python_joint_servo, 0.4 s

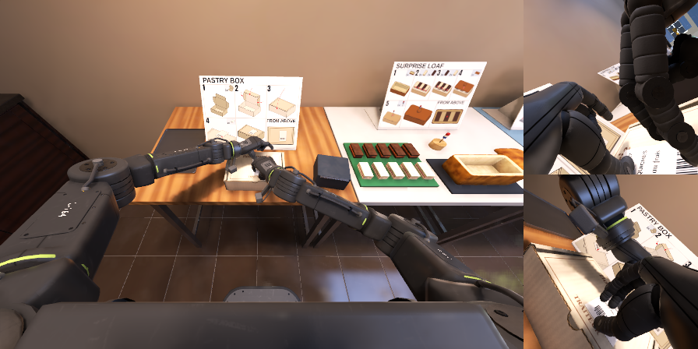R joints 37 28 -63 114 4 -59 48, 512 12 91, 37 17 -91, 80 44 40, 17, tips 12 25 105, 20 54 105, 5 54 105, -9 33 56, -18 33 50. L joints 69 28 -98 70 11 22 67, 606 -17 93, 20 -62 -76, -39 66 -64, 33, tips 13 -8 102, 12 -70 105, 6 -37 62, -9 -34 55, -18 -33 50. Torso joints 744. Base. Head 0 53. Camera 128 -1 587, 61 0 -80, 0 -100 0
right.servo_j([0.652, 0.494, -1.104, 1.990, 0.062, -1.023, 0.841])
right.gripper.move(0.017)
right.move_thumb(0.012, 0.025, 0.105)
right.move_index(0.020, 0.054, 0.105)
right.move_middle(0.005, 0.054, 0.105)
right.move_ring(-0.009, 0.033, 0.056)
right.move_little(-0.018, 0.033, 0.050)
left.servo_j([1.213, 0.497, -1.709, 1.226, 0.195, 0.384, 1.165])
left.gripper.move(0.033)
left.move_thumb(0.013, -0.008, 0.102)
left.move_index(0.012, -0.070, 0.105)
left.move_middle(0.006, -0.037, 0.062)
left.move_ring(-0.009, -0.034, 0.055)
left.move_little(-0.018, -0.033, 0.050)
torso.move(0.744)
base.move(0.000, 0.000, 0.000)
head.move(-0.001, 0.918)

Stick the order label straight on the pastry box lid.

right.servo_j([0.563, 0.755, -0.990, 2.237, 0.100, -0.912, 0.938])
right.gripper.move(0.059)
right.move_thumb(0.012, 0.003, 0.105)
right.move_index(0.020, 0.076, 0.105)
right.move_middle(0.005, 0.076, 0.105)
left.servo_j([1.156, 0.594, -1.662, 1.431, 0.192, 0.270, 1.102])
left.gripper.move(0.043)
left.move_thumb(0.010, 0.002, 0.101)
left.move_little(-0.018, -0.033, 0.049)
